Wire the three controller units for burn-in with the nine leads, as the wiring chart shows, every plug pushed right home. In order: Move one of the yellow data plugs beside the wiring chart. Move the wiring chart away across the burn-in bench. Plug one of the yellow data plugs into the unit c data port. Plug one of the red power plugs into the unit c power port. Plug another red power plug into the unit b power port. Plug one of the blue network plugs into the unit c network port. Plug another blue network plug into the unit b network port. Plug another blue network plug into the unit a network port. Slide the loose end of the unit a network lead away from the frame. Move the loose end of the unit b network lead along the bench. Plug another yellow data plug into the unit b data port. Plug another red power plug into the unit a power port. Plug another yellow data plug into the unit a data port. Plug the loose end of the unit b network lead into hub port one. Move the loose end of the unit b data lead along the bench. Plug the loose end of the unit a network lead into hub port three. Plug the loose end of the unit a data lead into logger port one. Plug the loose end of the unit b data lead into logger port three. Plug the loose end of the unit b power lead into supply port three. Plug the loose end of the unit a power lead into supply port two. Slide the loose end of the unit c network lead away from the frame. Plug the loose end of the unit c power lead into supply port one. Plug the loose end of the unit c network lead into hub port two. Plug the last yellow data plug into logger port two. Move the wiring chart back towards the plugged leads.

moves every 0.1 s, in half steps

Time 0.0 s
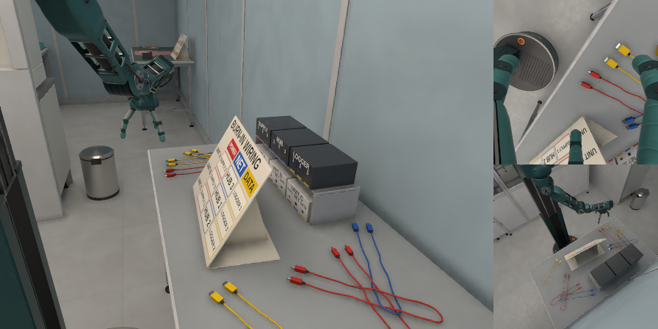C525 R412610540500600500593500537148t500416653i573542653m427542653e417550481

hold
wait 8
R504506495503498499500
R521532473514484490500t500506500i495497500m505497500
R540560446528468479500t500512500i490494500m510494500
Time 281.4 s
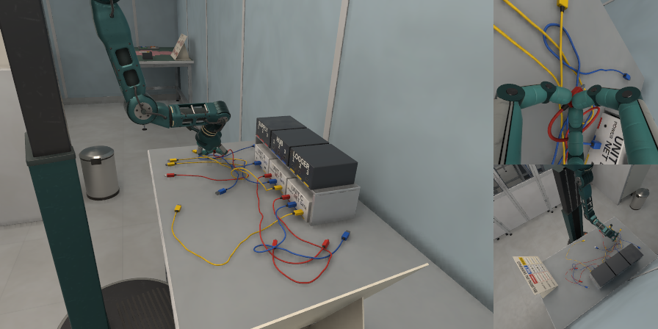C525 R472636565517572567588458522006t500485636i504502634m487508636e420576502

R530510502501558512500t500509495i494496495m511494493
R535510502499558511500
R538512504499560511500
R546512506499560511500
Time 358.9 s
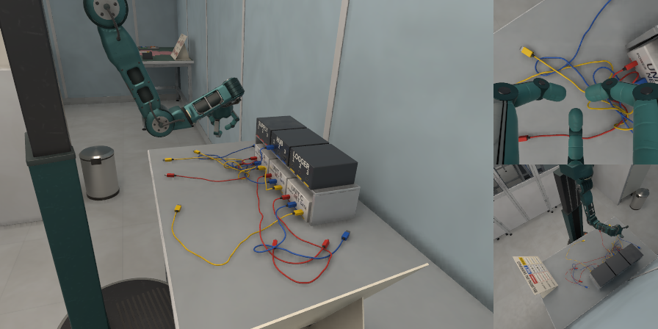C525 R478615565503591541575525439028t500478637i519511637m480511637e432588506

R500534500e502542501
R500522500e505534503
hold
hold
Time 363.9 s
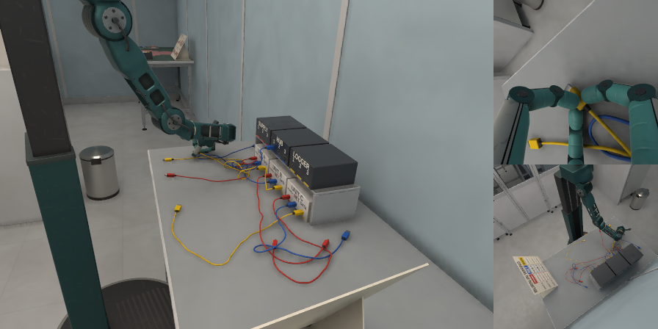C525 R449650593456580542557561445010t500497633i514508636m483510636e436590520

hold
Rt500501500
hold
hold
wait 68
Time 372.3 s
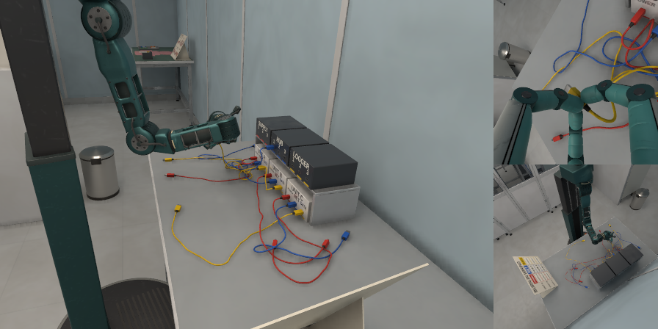C525 R477617543494573568531566432008t500501630i514508637m483510637e422598495

R550468386496556500500
R555474393495560504500
R560482401495562509500
R566486406497562510500
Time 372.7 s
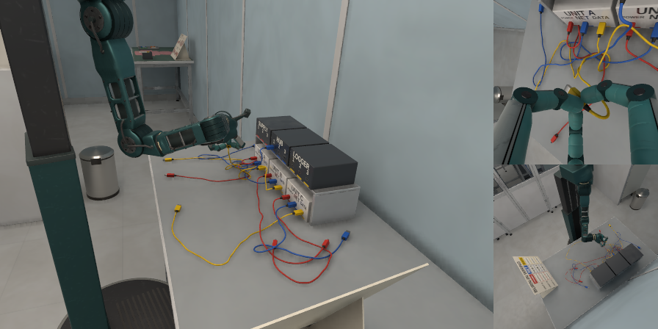C525 R490612522519575563498565424008t500501630i514508637m483510637e418599491

R572492409499562511500
R577498407501562512500
R580502406501562512500
R584506404502562510500
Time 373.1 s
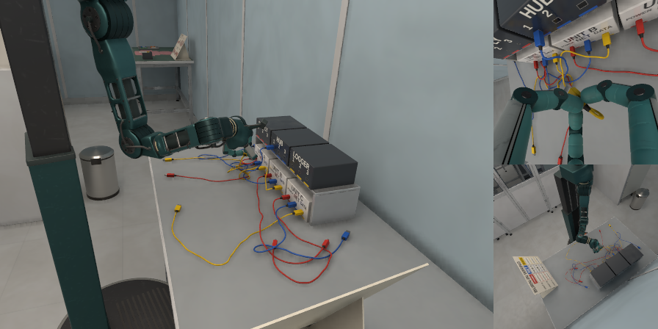C525 R506612502538577552460564434008t500501630i514508637m483510637e420598488

R584510402503560508500
R578512405503556508500
R553508437500538504500
hold
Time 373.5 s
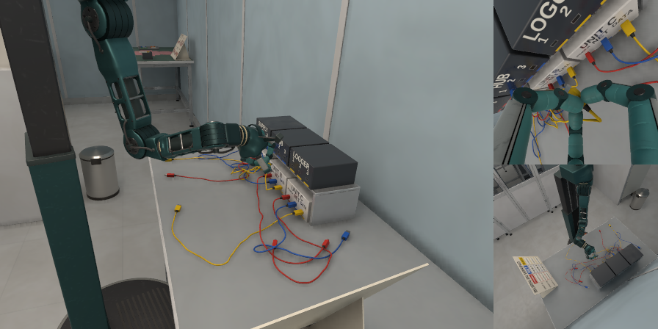C525 R519614486548578539439562451008t500501630i514508637m483510637e424597485

hold
R500500500
hold
hold
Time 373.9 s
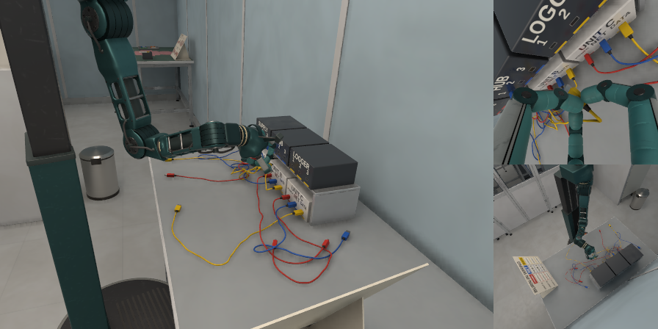C525 R519614486549578539439562451008t500501630i514508637m483510637e424597485

hold
hold
hold
hold
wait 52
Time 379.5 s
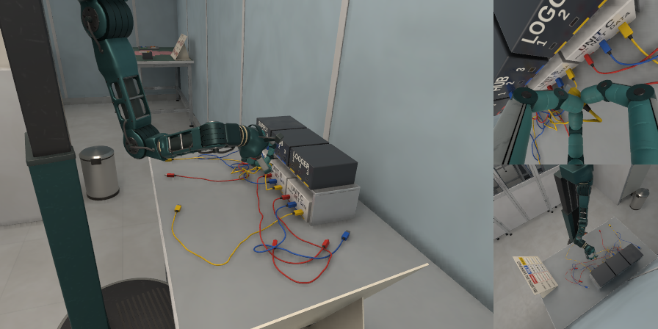C525 R520614486549578538439562451008t500501630i514508637m483510637e424597485

R513502484500508500500
R525504468502518501500
R530506459501522503500
R530508459499522502500
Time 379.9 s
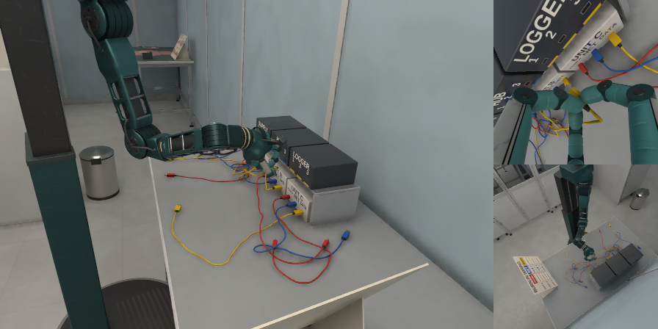C525 R524615481552579534434562458008t500501630i514508637m483510637e426596484

R532506460500522500500
R534506461500522500500
R532504465499520502500
R532504469499518502500
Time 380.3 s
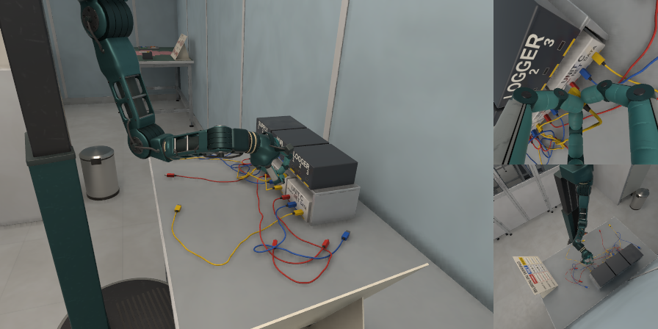C525 R531616473555579526428561468008t500501630i514508637m483510637e429595483

R533504474498516499500
R535504480498514499500
R532502490498510499500
R526500498
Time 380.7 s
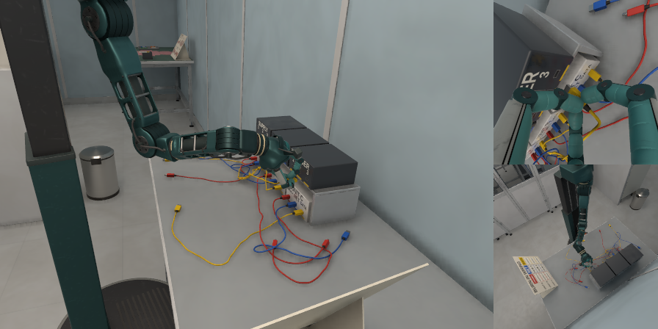C525 R538617469558579520425561475008t500501630i514508637m483510637e433594481

R515500501
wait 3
R500500500
hold
hold
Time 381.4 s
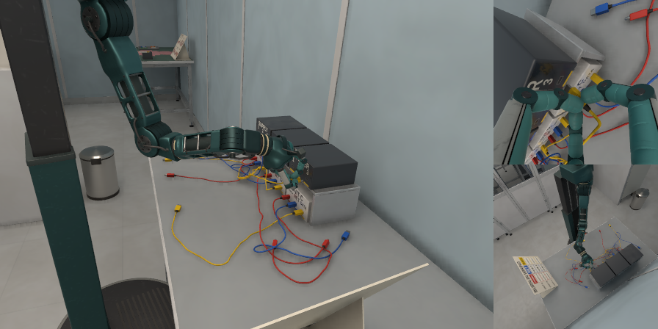C525 R540617469558579519425561475008t500501630i514508637m483510637e434593481

hold
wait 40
R507498499499500502500
R515496501498502504500
R516498504
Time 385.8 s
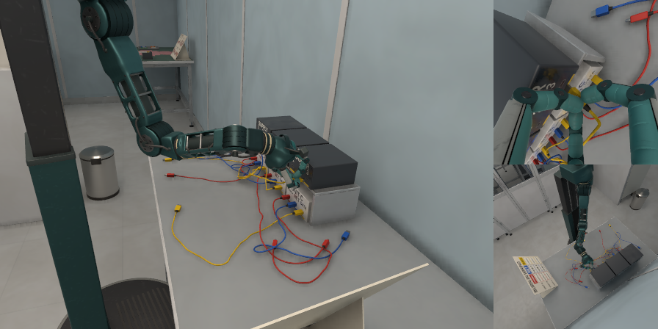C525 R542616469557580518424560476008t500501630i514508637m483510637e436593481

R512500504499500502500
R510498503
R508498502
hold
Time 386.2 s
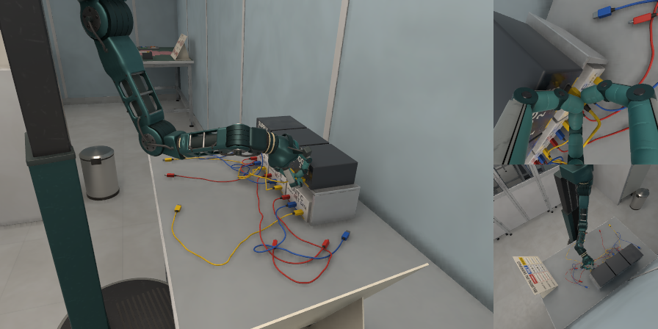C525 R543616469557580518424560475008t500501630i514508637m483510637e438592481

hold
hold
hold
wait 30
R512500504502500496500t500502498i483490485m518489486
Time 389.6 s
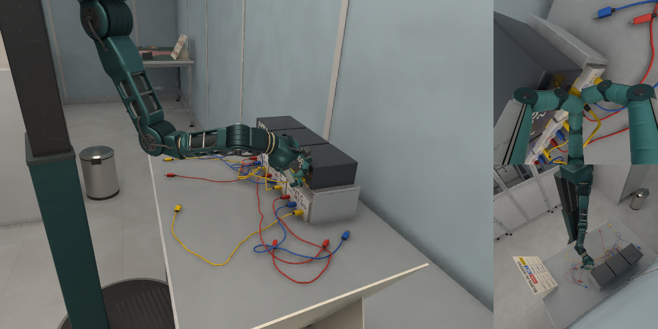C525 R543616469557580518424560475008t500501630i514508637m483510637e438592481

R520498506503500495500t500508492i475486474m526485475
R523498507502500492500t500509491i472484469m529483470
R526498507503500490500t500507494
R526498507503500490500t500503500
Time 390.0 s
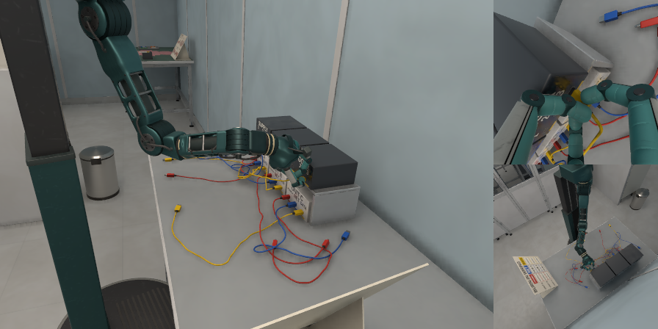C525 R545616470561576520427565477015t500511621i514508635m482510636e438592481

R526498507502500492500t500499503i472484471
R523498507t500499503
Rt500498502
hold
hold
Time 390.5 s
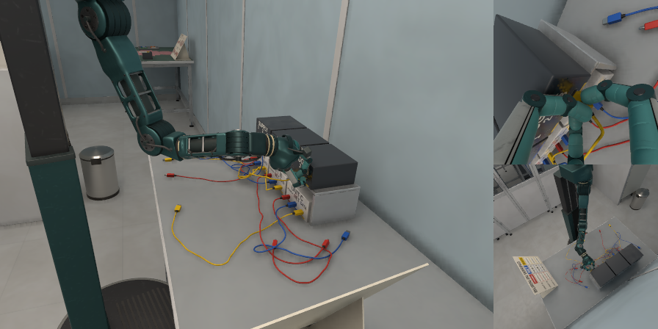C525 R546615470563575521429567478015t500511622i514508635m482510636e438592481

hold
R518500505t500496504i475485476m527484475
R513500505t500494506i478487481m524486480
R510502503t500493506i480488483m522487482
R508502502t500493506i481489485m521488484
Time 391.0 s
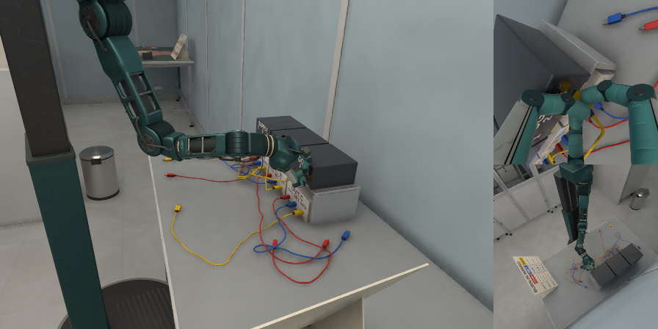C525 R546616470564574521429567478013t500509624i514508636m482510637e437592481

Rt500488507i486492489m516491488
Rt500478511i497498496m507496495
Rt500476512i505503500m499500499
Rt500471511i506504500m498501499
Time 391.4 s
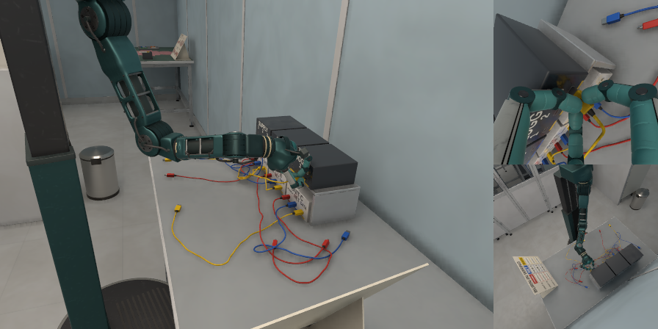C525 R544616470565573521430568478011t500497630i516509635m483510636e436593481

Rt500472509i506504501
Rt500471508
Rt500471509i501501500
R527494509t500471510i499500500
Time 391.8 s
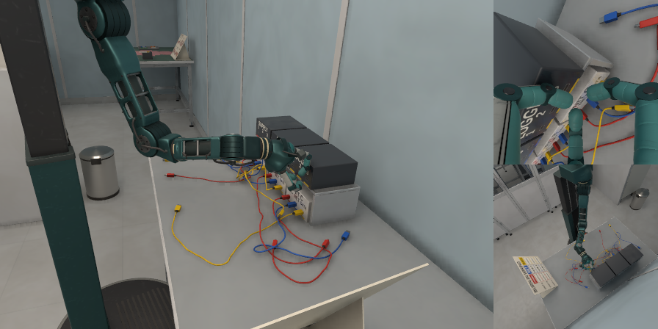C525 R543617469565573521431569478023t500486630i520512636m481511636e435593481

Rt500471510
R529492510t500470511
R520492508t500469511
R511490505t500468511
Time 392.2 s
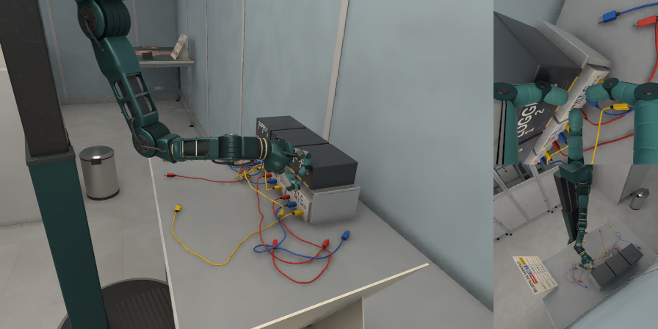C525 R542617469565573521431569478027t500479633i519511636m480511636e434594482

R500490500t500470510
R492490498t500475508
R490490497t500482505
R488496498t500498502
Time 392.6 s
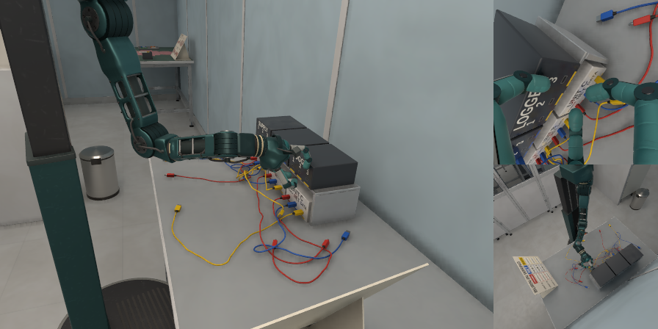C525 R539614468565573521430568477042t500456641i519511636m480511636e432594482

R492494498t500506501
R495498497t500513499
Rt500517496
Rt500514495
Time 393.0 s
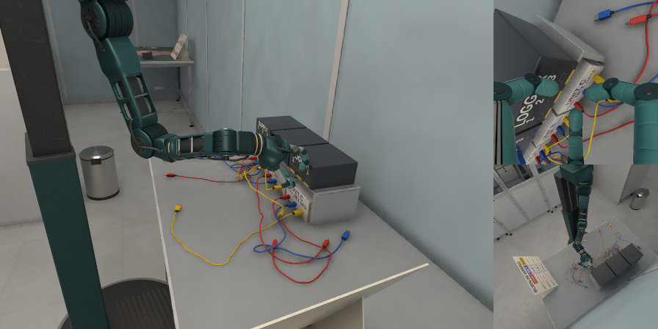C525 R538614467564574521429567477033t500471639i519511636m480511636e431595482

Rt500510496
R501500503
R497504489488500498500
R488510467463498494500
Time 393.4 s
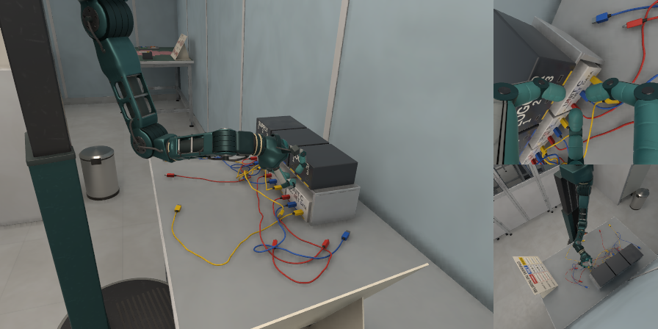C525 R538615466564575516430566473028t500478636i519511636m480511636e431595482

R480514451446498492500
R478512451439496491500
R478506451438496493500
R479500453438496493500
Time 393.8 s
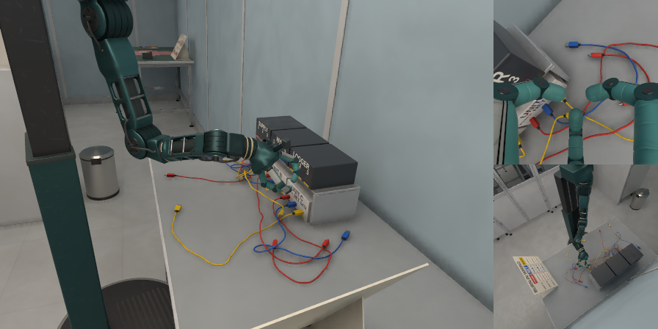C525 R533616454569571485435552445028t500478636i519511636m480511636e426596484

R480496456438494493500
R479492458437494495500
R479486462437492497500
R481482468438492497500
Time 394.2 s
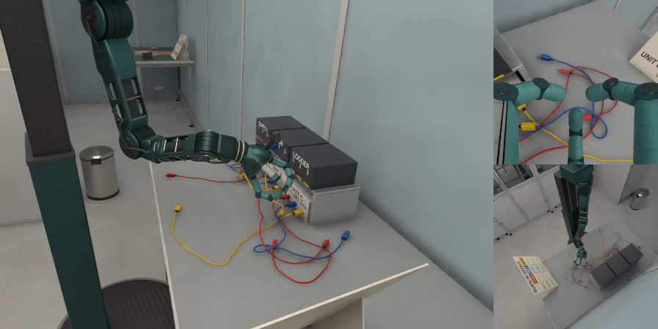C525 R529614445573556460440524424028t500478636i519511636m480511636e421598487

R483478471440490498500
R483476476440490498500
R485476481437488499500
R485476485439488500500
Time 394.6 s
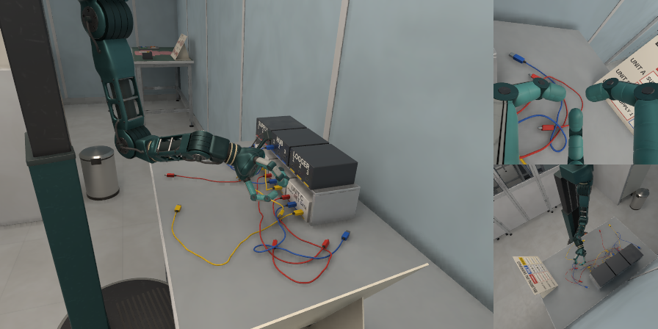C525 R526608440577533446447489416028t500478636i519511636m480511636e416599489

R488472489439488500500
R489472494441486501500
R491474500440486503500
R491476504439484505500
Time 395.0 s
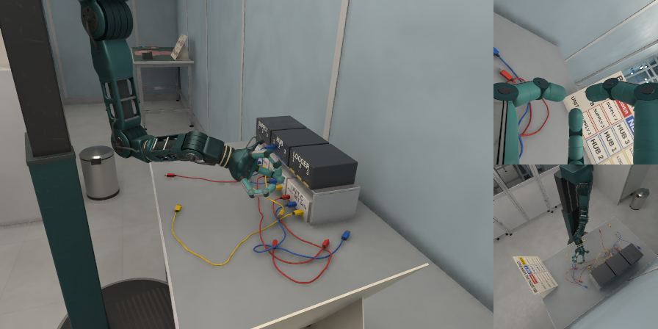C525 R524602439583510445455453424028t500478636i519511636m480511636e413599491

R493476510439482505500
R495478513441482506500
R497484519443482506500
R498488521442480508500
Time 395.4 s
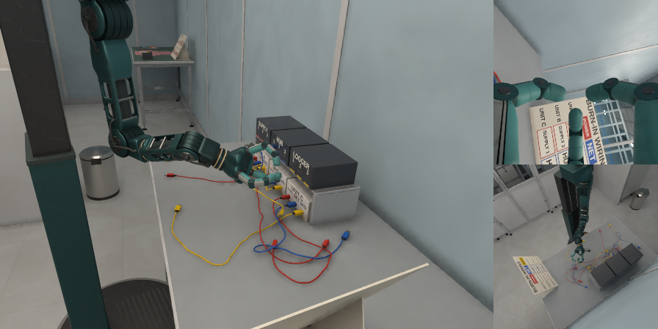C525 R523598442589492456466423446028t500478636i519511636m480511636e410599492

R499490524442480508500
R500494527444478509500
R502500530444476509500
R502506530444476512500
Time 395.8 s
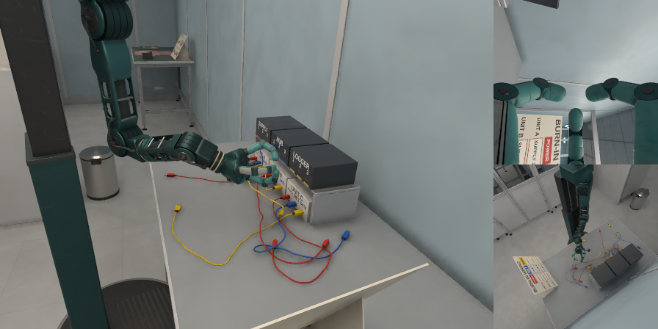C525 R523597449596484477478405478028t500478636i519511636m480511636e409599493

R502510530444476512500
R503514533444474512500
R503522533446474513500
R504526531448472514500
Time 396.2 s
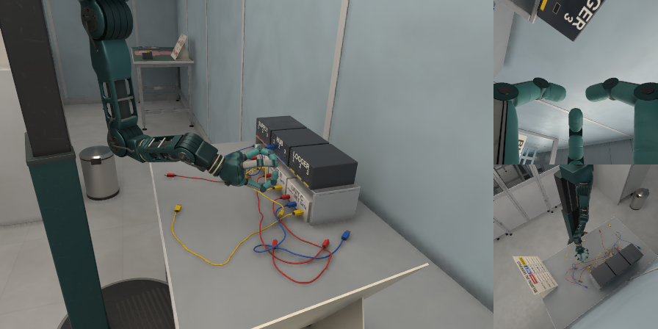C525 R524600456599488501488402514028t500478636i519511636m480511636e409599493

R502530530447470515500
R501536528447470515500
R502540526449468516500
R503542524451468517500
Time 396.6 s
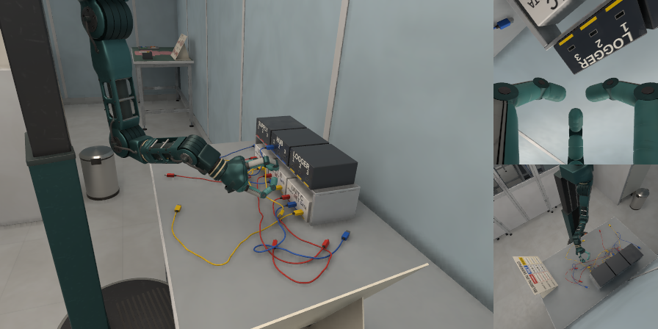C525 R524608463597504525491412547028t500478636i519511636m480511636e411599492

R501546521451466517500
R502550519452464518500
R502552514454464519500
R502552510454462519500
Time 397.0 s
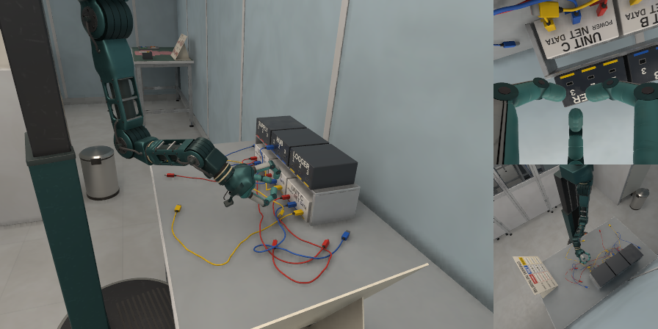C525 R524620467586528543486431571028t500478636i519511636m480511636e416599489

R502552505454460519500
R502550501457460518500
R504548497459458519500
R505546494460458520500
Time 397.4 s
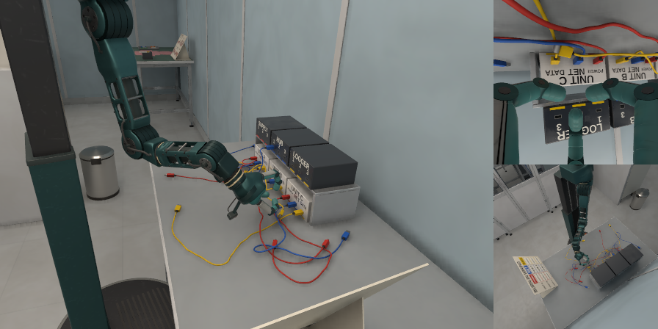C525 R524631467565553554470453583028t500478636i519511636m480511636e423597485

R508540488462456521500
R511536488464454522500
R517526484467452521500
R521518481468450522500
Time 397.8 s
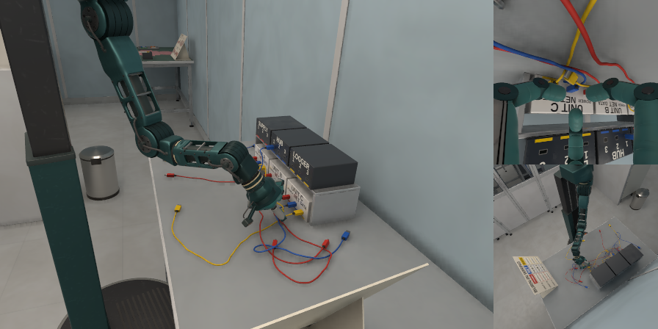C525 R526638464537575555448467579028t500478636i519511636m480511636e436592479

R517508484476460517500
R509502491
R501500498496496503500
hold
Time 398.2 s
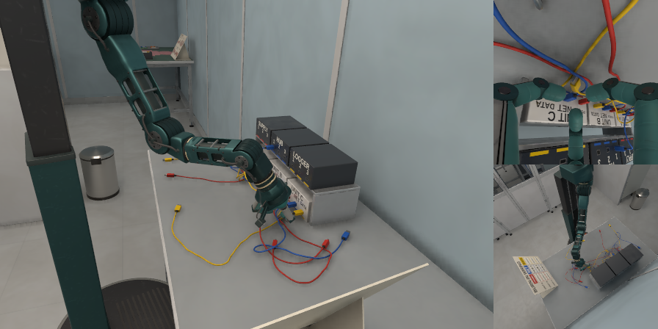C525 R528639463525581553439470574028t500478636i519511636m480511636e444588475

hold
hold
R510506512502496510500
R517510524502490519500
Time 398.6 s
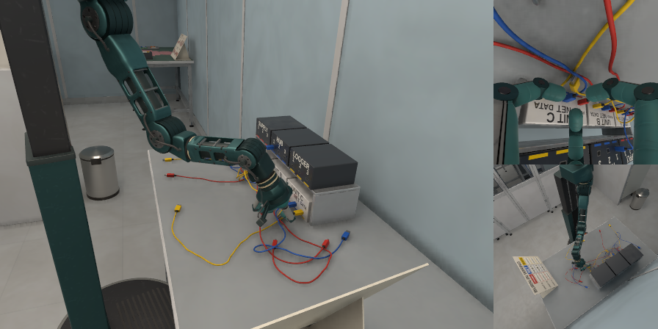C525 R529640464520582554439467572028t500478636i519511636m480511636e445587475

R520512531501488523500
R517514529501488523500
R511514522502492514500
R504516513
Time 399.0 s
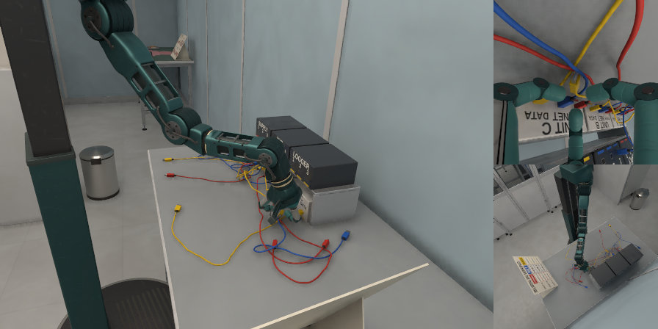C525 R531643469506583556439458568028t500478636i519511636m480511636e456580474

R503518508
R502516505
R502516505
R501514503
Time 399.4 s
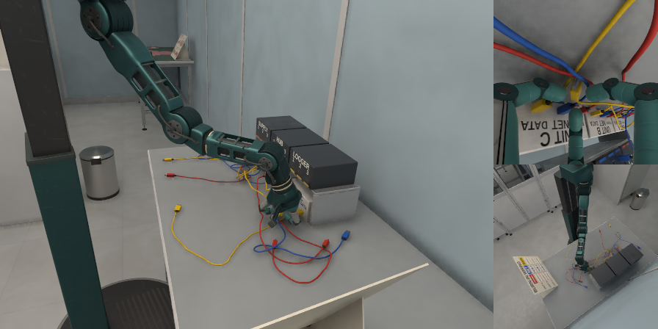C525 R532646471506583556439458568028t500478636i519511636m480511636e457579474

hold
R500502500
hold
Rt500503500i496498500m504498500
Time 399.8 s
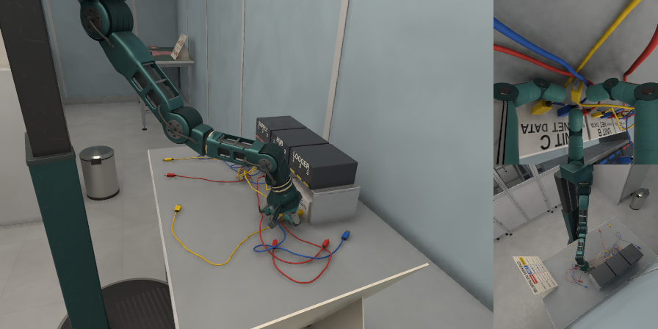C525 R532647471506583556439459568028t500478636i519511636m480511636e457579474

hold
Ri496498500m504498500
Rt500503500i496498500m504498500
Rt500503500i496498500m504498500
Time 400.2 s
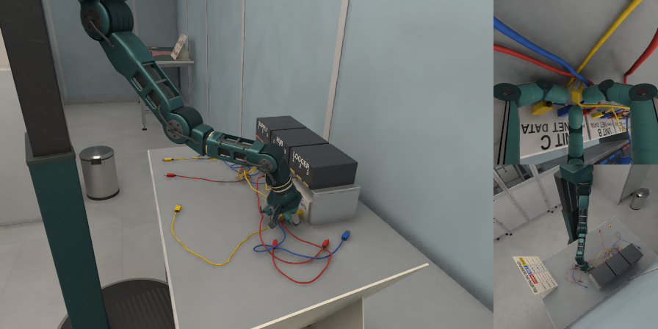C525 R532647471506583556439459568018t500482636i515509636m485509636e457579474

Rt500504500i496498500m504498500
Rt500504500i496498500m504498500
Rt500504500i501500500m504498500
Rt500504500m504498500
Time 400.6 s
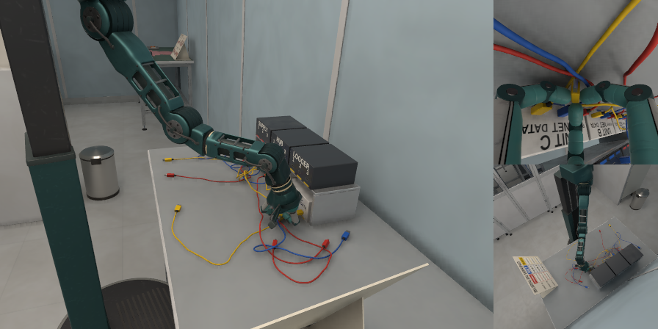C525 R532647471506583556439459568011t500485636i513507637m489506637e457579474

Rt500501499i497498498m502499498
Rt500504497i492495495m505497495
Rm505497496
Rt500504497i491495495m506497496
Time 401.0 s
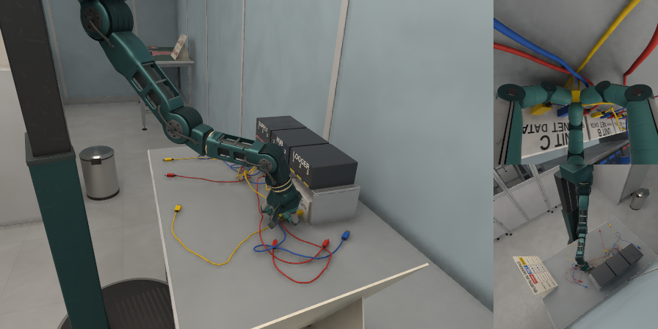C525 R532647471506583556439459568009t500486636i512507636m491505635e457579474

Rt500505497
Ri491495494m506496496
Ri491495494
Ri490494494
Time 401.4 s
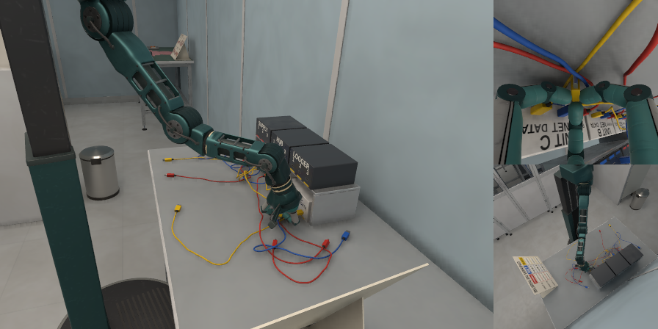C525 R532647471506583556439459568009t500486636i512507637m491505635e457579474

R500492500t500506496i490494493m507496495
R501476503
R487470503t500507496
R462474496499496497500i489494492
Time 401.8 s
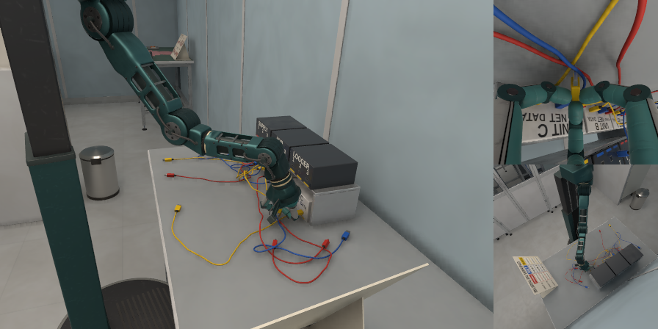C525 R530643471506583556439459568008t500486636i512507637m493504635e455581475

R437486488498494495500t500508495m507496495
R424492486499492493500i488493491m507496495
R424498486499492493500
R431504485498492495500
